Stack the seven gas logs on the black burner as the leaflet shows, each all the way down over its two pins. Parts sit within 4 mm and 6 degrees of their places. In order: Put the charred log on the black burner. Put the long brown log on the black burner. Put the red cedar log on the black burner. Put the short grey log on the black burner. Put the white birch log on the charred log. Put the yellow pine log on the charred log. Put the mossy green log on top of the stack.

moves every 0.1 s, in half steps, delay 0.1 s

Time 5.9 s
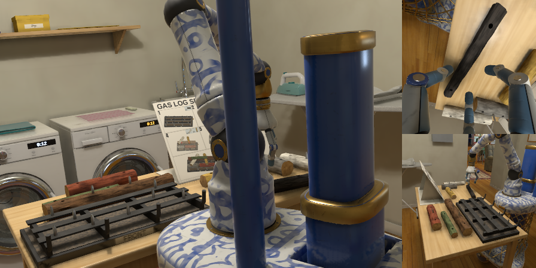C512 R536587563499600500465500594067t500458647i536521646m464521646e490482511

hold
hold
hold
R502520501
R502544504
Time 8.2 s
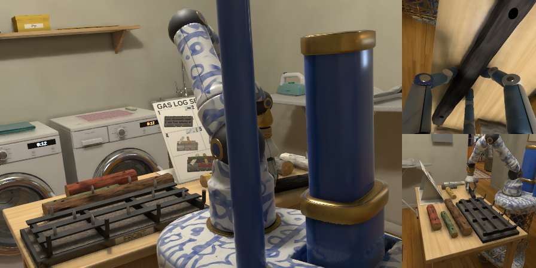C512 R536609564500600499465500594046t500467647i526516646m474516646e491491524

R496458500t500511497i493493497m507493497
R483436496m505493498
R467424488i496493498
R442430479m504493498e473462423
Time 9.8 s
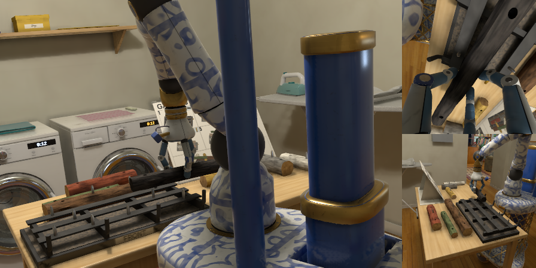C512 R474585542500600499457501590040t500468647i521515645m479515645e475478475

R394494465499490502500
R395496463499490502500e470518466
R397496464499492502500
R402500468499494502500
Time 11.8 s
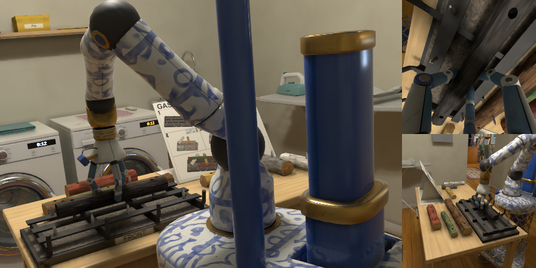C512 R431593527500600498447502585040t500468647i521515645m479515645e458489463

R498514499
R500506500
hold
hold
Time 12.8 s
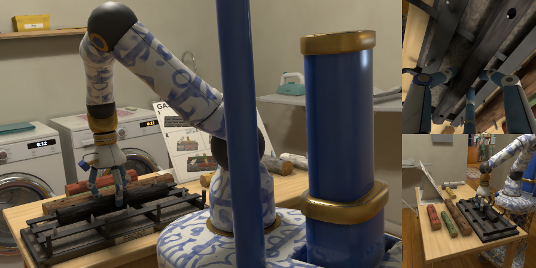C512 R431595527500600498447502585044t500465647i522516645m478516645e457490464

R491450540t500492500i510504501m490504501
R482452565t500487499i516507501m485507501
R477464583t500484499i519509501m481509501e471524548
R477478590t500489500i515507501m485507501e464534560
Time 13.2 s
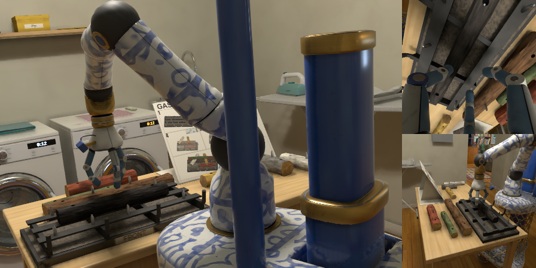C512 R427584540500600498447502585072t500453646i536522646m464522646e456491471

R475490594502498501500e465538568
R474496595e469540573
R475502591e474542574
R476506585m499500500e480542571
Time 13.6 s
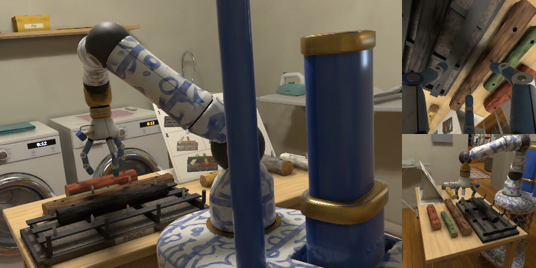C512 R422582557501600498447502584089t500447647i545526647m455526647e450497483

R484514566e487538556
R489518543
R493512522
hold
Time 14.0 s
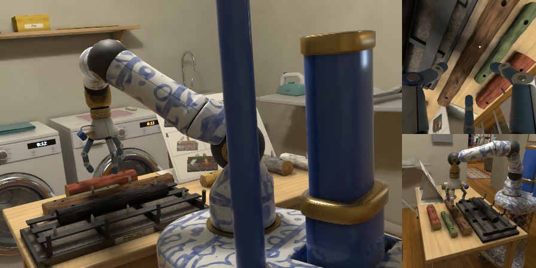C512 R419585570500600498446502584089t500447647i545526647m455526647e447506496

R500500500502498501500
hold
hold
R500520500t500502500i499499500m501499500
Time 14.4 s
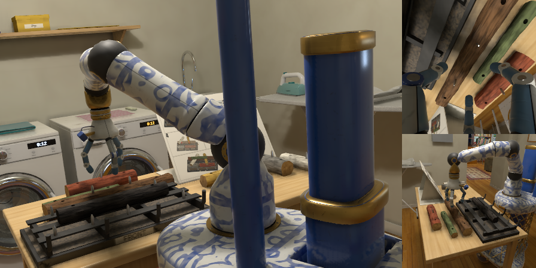C512 R419585570500600499446501584089t500447647i545526647m455526647e447506496

R497542501t500503500i496497500m505497500
R497556501t500501500i499499500m501500500
R500562500501500503500
R500556500m498501500
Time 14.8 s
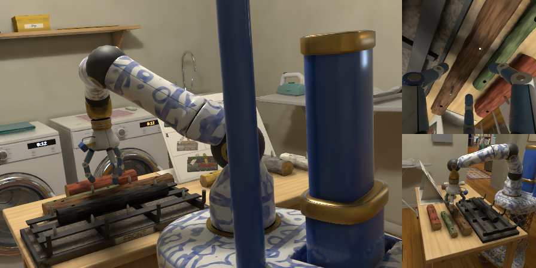C512 R418595570500600499446501584084t500449647i543525647m457525647e445509497

R500546500
R500540500e487522501
R501534498
R500520500
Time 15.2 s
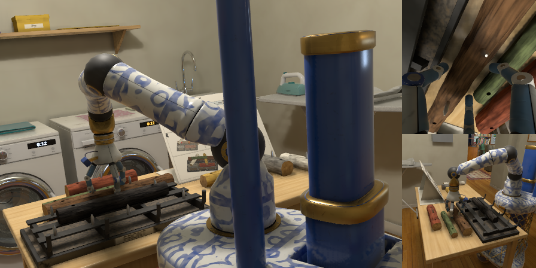C512 R418606570499600499446500584086t500448647i544525647m456526647e442514498

hold
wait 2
Rt500505500i495497500m505497500
Rt500511500i490495500m510494500
Rt500512500i490494500m510494500
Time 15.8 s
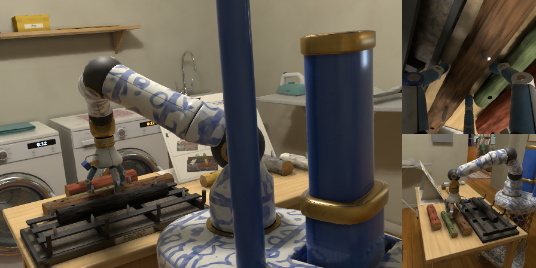C512 R419607570499600499446500584085t500449647i543525647m456525647e442514499

Rt500501500i499499500m501499500
Rt500505498i495496498m505497498
Rt500511497i488492496m512492496
R500500500t500515497i483490495m517490495
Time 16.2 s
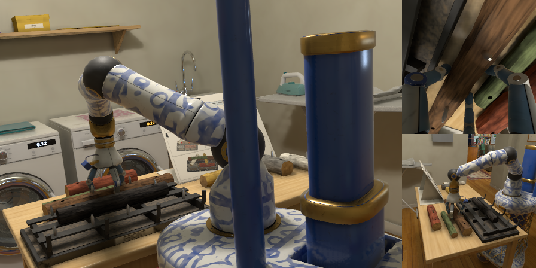C512 R419607570499600499446500584069t500454647i535521646m465521646e442514498

Rt500515497i487491496m512491497
R501488498t500522495i487488496m512489496
R501470498i491488497m509488497
R500444488i492487497
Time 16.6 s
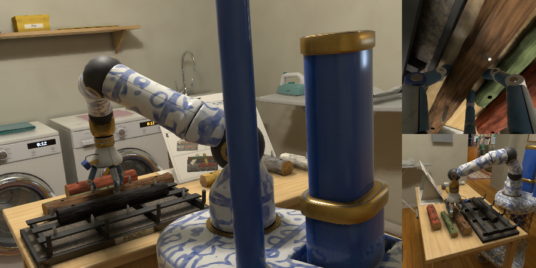C512 R419606570499600499446500584058t500455646i527520645m473520645e442514498

R503420473500502500500t500520496i493486497m507487497
R506418449
R507428426499502497500i493485496m507485496e520446429
R507444412499502497500e520452420
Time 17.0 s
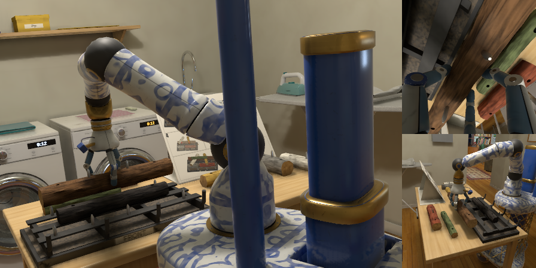C512 R420589560499600500447499585058t500455647i527519645m473519645e447502487

R506458409i494485496m506486497
R507476423498502499500
R505496444i495485496m505486497
R505506467
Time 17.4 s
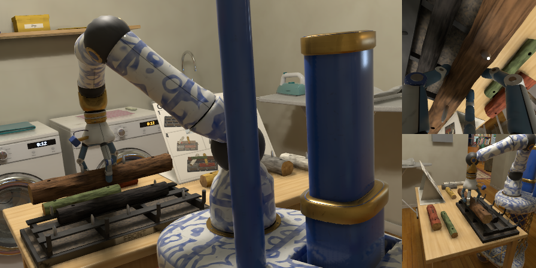C512 R421584545499600500448499585058t500454647i527518645m473518645e452495475

hold
Ri496485496m504486496
hold
Rt500522495i497485497m503485497
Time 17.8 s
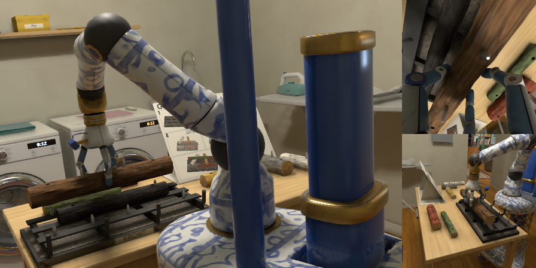C512 R421585542499600500448500585058t500454647i527518645m473518645e453494473

R498498499
R496502502498500499500
R498508503
R499512502
R500514500
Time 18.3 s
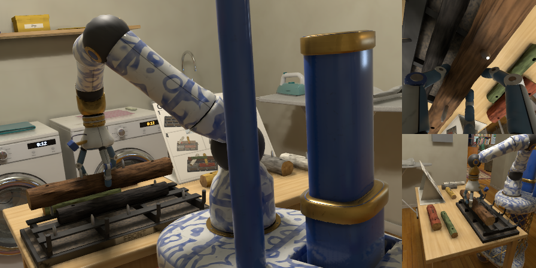C512 R421586542500600499448501585058t500454647i527518646m473518646e452495474

R502514501
R502516501
R501516498
R501516498
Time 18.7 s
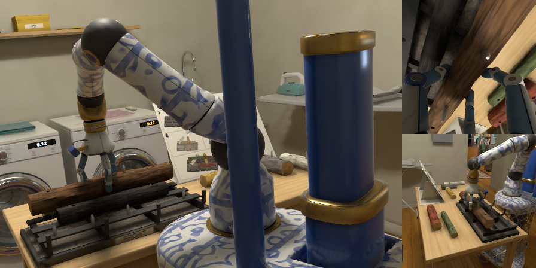C512 R421590543500600499448501585058t500454647i527518646m473518646e450496474

R500514500
R500510500
hold
hold
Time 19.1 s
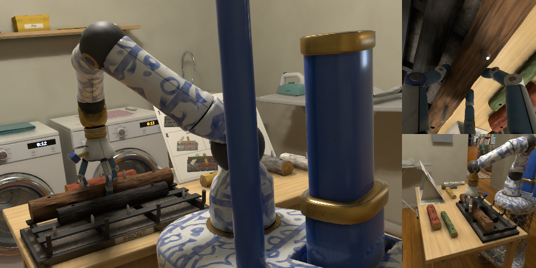C512 R421594543500600499448501585058t500454647i527518646m473518646e449497475

hold
R500500500t500511498i497495499m502495499
Rt500501500i499500500m501500500
R500498500t500499500i501500500m499500500
R500492500t500499500i502500500m498500500
R502474501t500498500i503500500m497500500e504494493
R501452503t500498500i503501500m497501500e510488492
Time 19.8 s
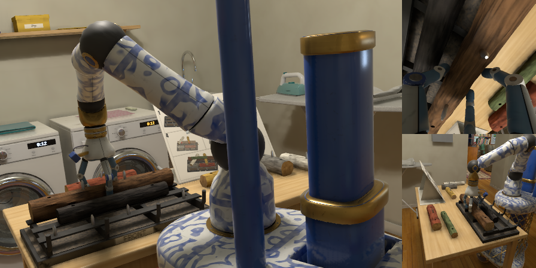C512 R421593543500600499448501585062t500451647i528519646m471519646e449497475

R496434514t500492499i514506500m487506500e513484501
R491426532502500501500t500494500i514506501m487506501e512488515
R485440560503500502500t500498500e499504535
R480460580503498502500t500503500e486522555
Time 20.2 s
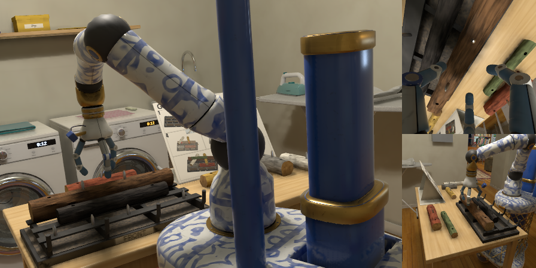C512 R419577550499600500448499585085t500444647i542524647m459524647e452495478

R475486591505498503500t500505500m498501500
R474502595507500504500
R474510595507500504500m499500500
R474516595507500504500
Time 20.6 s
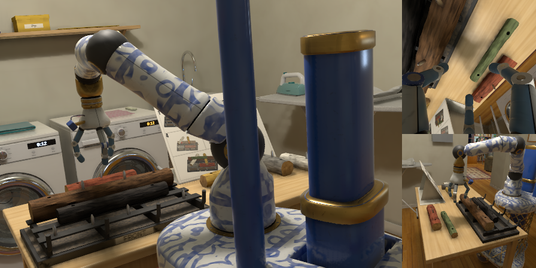C512 R413576570497600504447495585084t500449647i543525647m457525647e448504494

R474520595506500506500
R474520595507500507500
R475522591
R476526585507498504500
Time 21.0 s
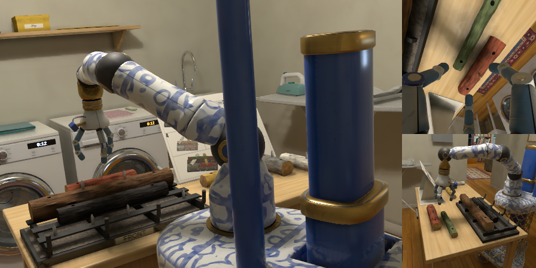C512 R408579587495600507448491585084t500449647i543525647m457525647e447513508

R482530565
R489528543
R493516522
R497506508
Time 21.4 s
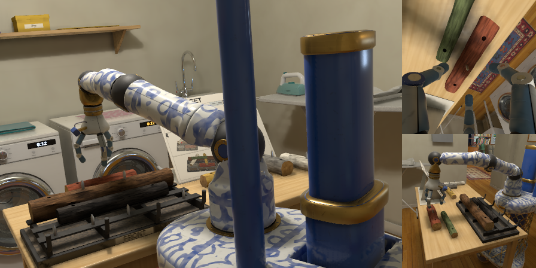C512 R405585600494599509447489584084t500449647i543525647m457525647e451527524

hold
hold
R498520503t500502500i499499500m501499500
R497542505t500504499i494497499m506497499
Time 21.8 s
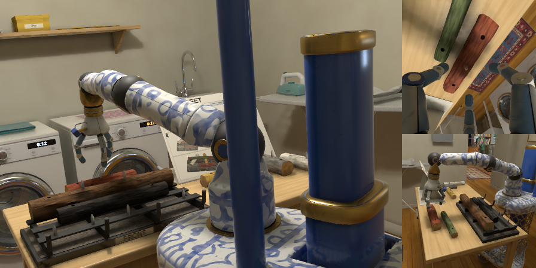C512 R405586600493599509447488584084t500449647i543525647m457525647e452528525

R496556507t500502500i499499500m501499500
R497560505501502503500
R497554505e488526497
R495546504
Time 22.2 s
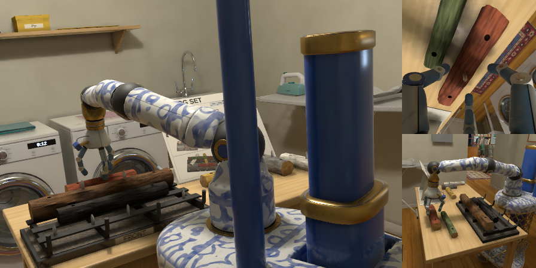C512 R404599601492599509448488585080t500452647i542524647m458524647e450534526

R497538505
R500532504
R499520502
hold
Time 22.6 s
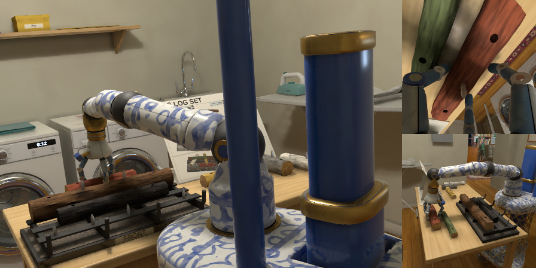C512 R403606602492599509448488585080t500452647i542524647m458524647e450538526

hold
hold
R500500500t500505500i495497500m505497500
Rt500511500i490495500m510495500
Rt500503500i496498500m504498500
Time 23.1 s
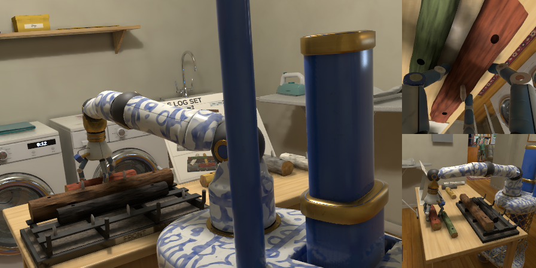C512 R403606602492599510448488585073t500455647i538522647m462522647e450538526

Rt500505499i494497499m506497499
Rt500509498i490494497m510493497
Rt500511497i488492496m512492496
R501488498t500516497i486490496m515490496
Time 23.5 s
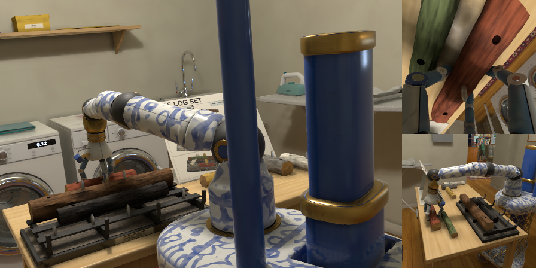C512 R403606602492599510448488584064t500456647i532520646m467521646e450538526

R502468497t500517497
R504442493t500516497i490491497
R508418491m506492498
R515404481m507491498
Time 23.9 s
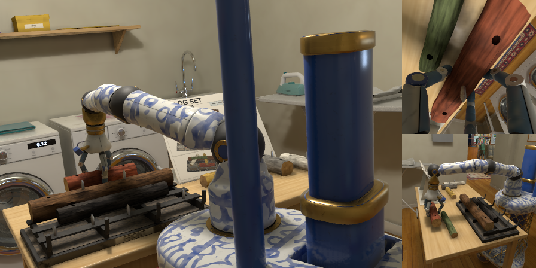C512 R404598601492599510448487584057t500457647i527520645m474520645e450534525

R526404464
R535414446499500497500
R547430431e493412412
R557450420e498414404
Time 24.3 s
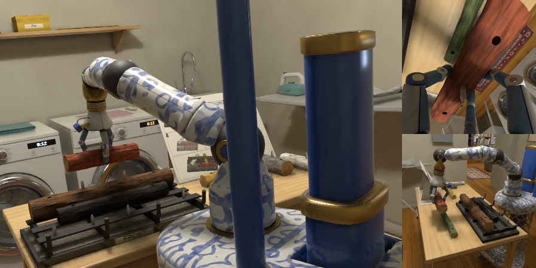C512 R410579593492599510448487584056t500457647i526520645m474520645e449517515

R562466411e508420403
R564478408
R564484408498500496500
R564484408
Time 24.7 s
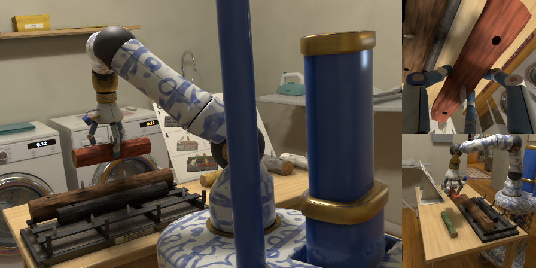C512 R423573574492599510448487584056t500456647i526520645m475520645e452499493

R564484408e544444424
R564484408e552448424
R563486410497502498500
R563486410
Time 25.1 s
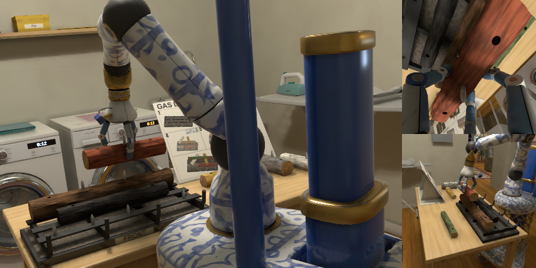C512 R437570554492599510448487584056t500456647i526520645m475520645e462485476

R564488408498500496500e581460433
R564500408e572472432
R560514410e557486430
R553534422e534500443
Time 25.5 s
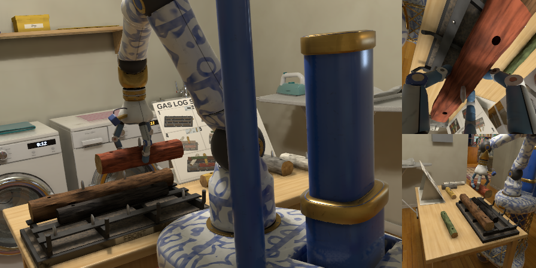C512 R452570532493599509448489584056t500456647i526520645m475520645e483475457

R540556442497500498500
R524564466
R511552486
R503532495
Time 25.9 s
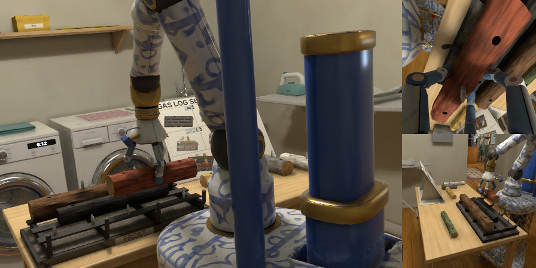C512 R458582524493599508448490585056t500456647i526520645m475520645e485475454

R501512498
hold
hold
R500502500499500497500
